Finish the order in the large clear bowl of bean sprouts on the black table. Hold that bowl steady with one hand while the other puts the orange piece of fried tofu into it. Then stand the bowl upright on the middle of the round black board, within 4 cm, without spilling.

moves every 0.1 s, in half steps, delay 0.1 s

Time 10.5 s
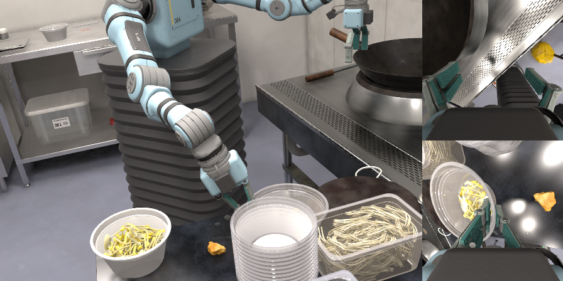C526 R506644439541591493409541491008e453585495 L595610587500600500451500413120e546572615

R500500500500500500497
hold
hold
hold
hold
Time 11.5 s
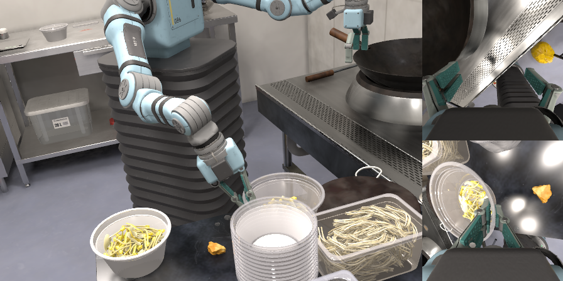C526 R505637443541591494409540488008e448589496 L595611587500600500451500413120e546571615

R522454581503470500500
R543476589503468500500
R558492592503466500500
R563500592504466499500
R565500590504468499500 L500502497499500499489
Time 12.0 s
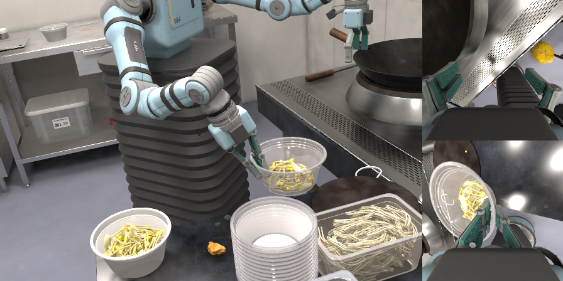C526 R514629465541591504416540464008e446595500 L595610587500600500451500413120e546571615

R565500590503468500500 L493508484494500497500
R565500590503468500500 L485514467487500496470
R565498590501470499500 L474522450477498494500
R563498586501470499500 L464526437472498494471
R563500586501470499500 L455524433469498494500
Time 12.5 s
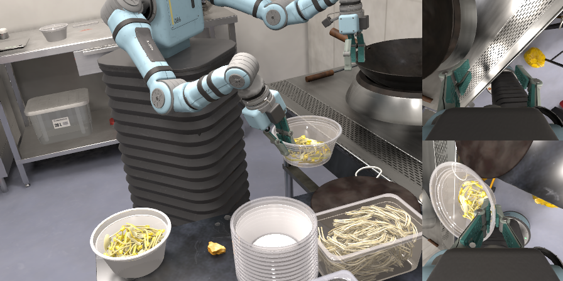C526 R532629489538591516429540442008e463600511 L591614578504599488452492413087e542578614

R565500588501472499500 L448520434468496495465
R562498588501472499500 L440514441465496498500
R562498588501472499500 L437508446463496499477
R556498579500476497500 L446500461469496502500
R548498565500480497500 L461498477479498504500
